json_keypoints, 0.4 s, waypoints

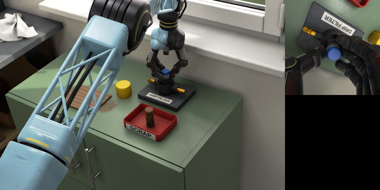R 920 250 909, -5 9 -99, -45 89 10, 27, tips 0 -23 175, 30 16 176, 0 27 179, -30 17 176. Camera -159 -536 1815, 61 51 -60, 58 -81 -9
{"arm": {"points": [926.8, 239.0, 1028.7, 931.0, 228.9, 906.9, 910.0, 270.2, 911.7], "thumb": [0.0, -23.3, 175.4], "index": [30.3, 16.0, 176.3], "middle": [0.0, 26.5, 178.8], "ring": [-30.3, 17.4, 176.2]}}

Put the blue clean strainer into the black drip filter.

{"arm": {"points": [926.5, 238.4, 1039.8, 933.6, 222.6, 917.4, 906.8, 275.3, 923.5], "thumb": [0.0, -32.0, 175.4], "index": [30.3, 26.3, 177.3], "middle": [0.0, 33.8, 178.8], "ring": [-30.3, 26.8, 177.2]}}
